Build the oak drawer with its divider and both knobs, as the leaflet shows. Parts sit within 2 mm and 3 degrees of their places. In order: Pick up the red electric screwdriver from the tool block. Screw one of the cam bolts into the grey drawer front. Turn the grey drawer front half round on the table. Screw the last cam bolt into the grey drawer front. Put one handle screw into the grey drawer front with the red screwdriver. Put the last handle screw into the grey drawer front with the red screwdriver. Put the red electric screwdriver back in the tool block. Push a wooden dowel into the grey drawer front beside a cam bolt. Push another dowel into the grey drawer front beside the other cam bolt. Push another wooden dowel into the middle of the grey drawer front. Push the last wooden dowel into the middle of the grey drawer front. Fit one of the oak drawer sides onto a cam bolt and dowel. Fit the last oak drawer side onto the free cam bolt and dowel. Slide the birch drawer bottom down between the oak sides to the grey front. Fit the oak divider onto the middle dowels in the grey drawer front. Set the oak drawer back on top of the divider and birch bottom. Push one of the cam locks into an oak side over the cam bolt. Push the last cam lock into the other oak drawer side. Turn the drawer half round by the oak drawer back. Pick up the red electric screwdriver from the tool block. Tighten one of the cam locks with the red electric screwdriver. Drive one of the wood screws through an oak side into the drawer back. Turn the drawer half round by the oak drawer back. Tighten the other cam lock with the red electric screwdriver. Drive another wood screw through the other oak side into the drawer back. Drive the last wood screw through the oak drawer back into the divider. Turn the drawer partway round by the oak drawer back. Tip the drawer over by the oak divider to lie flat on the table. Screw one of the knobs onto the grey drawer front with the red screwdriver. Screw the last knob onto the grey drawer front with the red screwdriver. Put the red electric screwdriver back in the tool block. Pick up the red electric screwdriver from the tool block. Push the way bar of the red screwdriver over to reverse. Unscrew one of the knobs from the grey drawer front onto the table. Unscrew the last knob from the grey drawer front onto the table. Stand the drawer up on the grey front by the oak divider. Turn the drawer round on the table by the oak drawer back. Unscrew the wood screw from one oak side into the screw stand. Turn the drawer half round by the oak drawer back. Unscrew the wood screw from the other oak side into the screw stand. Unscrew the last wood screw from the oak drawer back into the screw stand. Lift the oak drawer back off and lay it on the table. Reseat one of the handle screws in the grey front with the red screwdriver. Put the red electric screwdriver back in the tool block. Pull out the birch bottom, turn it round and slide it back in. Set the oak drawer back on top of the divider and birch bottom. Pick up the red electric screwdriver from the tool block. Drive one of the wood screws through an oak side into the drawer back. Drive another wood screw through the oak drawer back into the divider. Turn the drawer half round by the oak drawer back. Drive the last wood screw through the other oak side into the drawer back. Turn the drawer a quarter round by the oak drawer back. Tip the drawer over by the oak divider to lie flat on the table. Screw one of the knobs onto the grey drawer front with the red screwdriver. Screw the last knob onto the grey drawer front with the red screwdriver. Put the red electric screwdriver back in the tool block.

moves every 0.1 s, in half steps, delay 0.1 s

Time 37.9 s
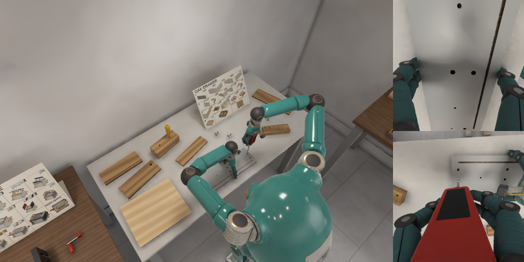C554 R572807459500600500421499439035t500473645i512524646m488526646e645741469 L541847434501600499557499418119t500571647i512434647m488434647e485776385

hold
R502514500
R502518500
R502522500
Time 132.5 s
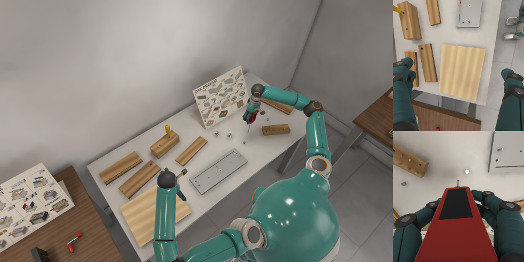C554 R576797492499600501420500439035t500473644i512525646m488526646e645748465 L468768371502593536559529424126t500580643i512421644m488421644e472736278

hold
R492494490
R479488477
R457476455
R440470439
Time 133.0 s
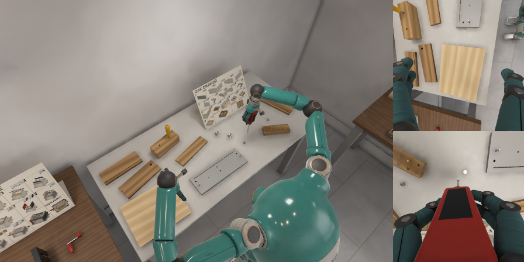C554 R574796490499600501420500439035t500473644i512525646m488526646e643748465 L468768371501593536559529424126t500580643i512421644m488421644e472736278

R429468426
R426470421e437482498
R424472421e433484495
R426480421e430486492
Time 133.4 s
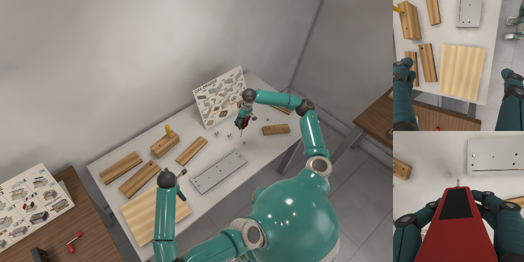C554 R561791477499600501421500439035t500473644i512525646m488526646e632746465 L468768371501593536559529424126t500580643i512421644m488421644e472736278

R428488422e429492489
R428494422e429492486
R425502419500500502500e424496482
R425512419e421500477
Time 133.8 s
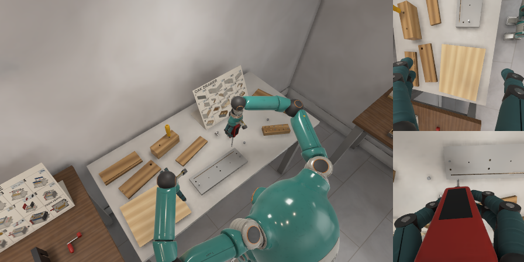C554 R543787458500600500420500439035t500473644i512525646m488526646e616743463 L468768371501593536559529424126t500580643i512421644m488421644e472736278

R425518419e420504473
R423524418e418506466
R428532422
R429532426
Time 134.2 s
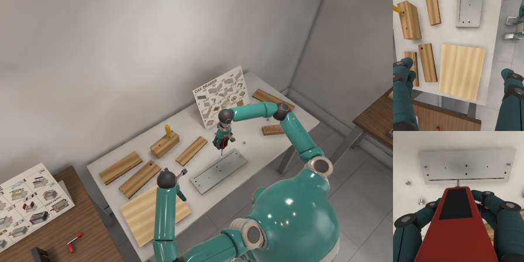C554 R527792440500600500420500439035t500473644i512525646m488526646e599744457 L468768371501593536559529424126t500580643i512421644m488421644e472736278

R434538429
R441534437
R458526453
R472516469
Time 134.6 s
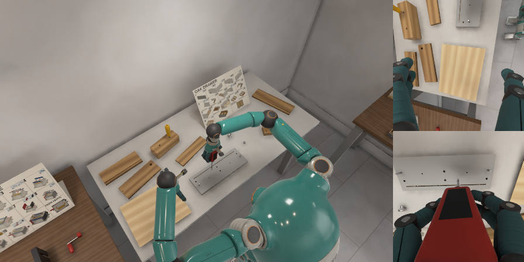C554 R512799425500600500420500439035t500473644i512525646m488526646e583748448 L468768371501593536559529424126t500580643i512421644m488421644e472736278

R487506487
hold
hold
hold
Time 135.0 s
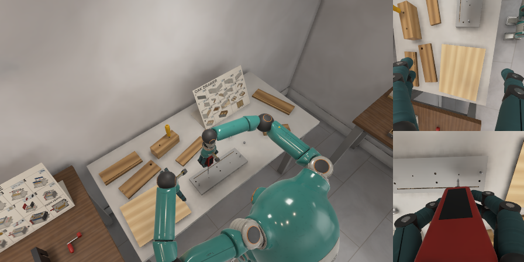C554 R509802421499600500420500439035t500473644i512525646m488526646e579750445 L468768371501593536559529424126t500580643i512421644m488421644e472736278

R503506495
R504516491e501502502
R505520489
R505518489
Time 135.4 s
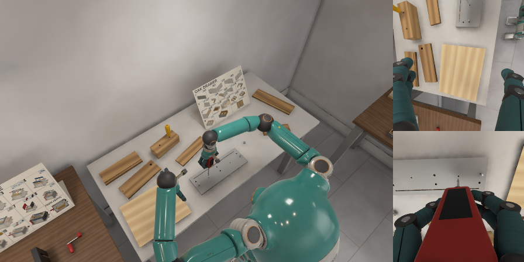C554 R509804420499600500420499439035t500473644i512525646m488526646e579750445 L468768371502593536559529424126t500580643i512421644m488421644e472736278

R502510492
hold
hold
hold
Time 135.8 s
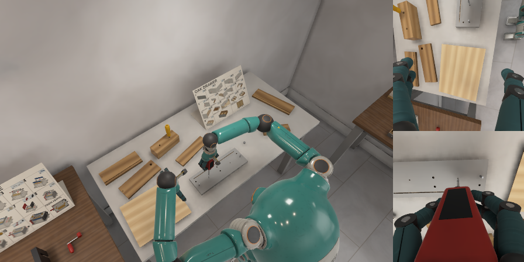C554 R509806419499600500420499439035t500473644i512525646m488526646e579751445 L468768371501593536559529424126t500580643i512421644m488421644e472736278

R500500500
Rt500543477i500464483m500465485
R502500500
hold
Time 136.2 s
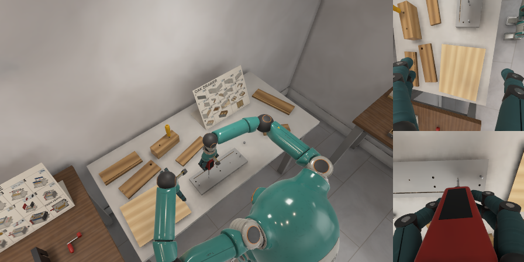C554 R509807419499600500420499439035t500473644i512525646m488526646e579752445 L468768371502593536559529424126t500580643i512421644m488421644e472736278

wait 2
R500500500
R500504500
R500506500
R500508500
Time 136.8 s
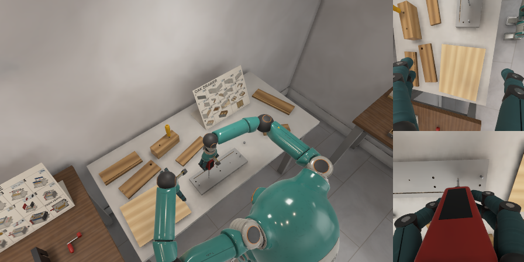C554 R510807419499600500420499439035t500473644i512525646m488526646e579752445 L468768371502593536559529424126t500580643i512421644m488421644e472736278

R500510500
R500510500
R500508500
R500508500
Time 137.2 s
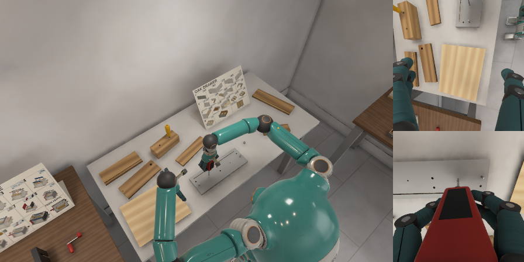C554 R510810419499600500420499439035t500473644i512525646m488526646e579753446 L468768371502593536559529424126t500580643i512421644m488421644e472736278

hold
R500500498
hold
hold
